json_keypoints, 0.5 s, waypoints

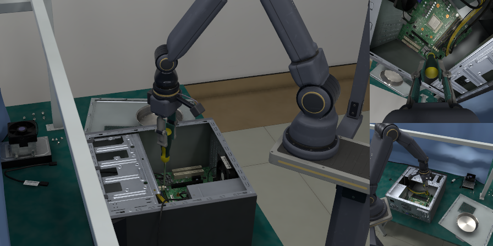R 453 85 198, 1 -6 -100, 9 99 -6, 25. Camera -169 1217 1068, 38 -75 -54, -88 -47 3
{"arm": {"points": [451.3, 92.0, 317.8, 450.6, 62.2, 199.3, 454.6, 107.4, 196.7]}}

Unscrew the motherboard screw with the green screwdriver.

{"arm": {"points": [446.1, 90.1, 318.8, 446.1, 73.7, 199.5, 447.8, 93.6, 198.4]}}
